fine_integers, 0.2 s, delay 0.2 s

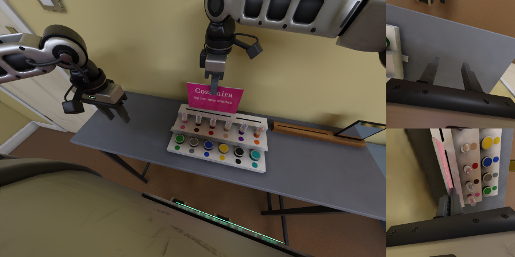R 456 64 173, 0 -4 -100, -100 -7 0, 3. L 289 337 121, 0 0 -100, -7 100 0, 48. Base. Head 18 55. Camera 109 23 444, 54 18 -82, 31 -95 0
45578,6385,17340,22836,-21210,408,314,28942,33703,12083,-1140,31389,15,4758,0,0,0,3127,9616

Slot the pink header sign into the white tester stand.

45458,7394,16739,22858,-21239,389,0,28973,33641,12121,-1155,31388,26,4758,1,10,3,3103,9588
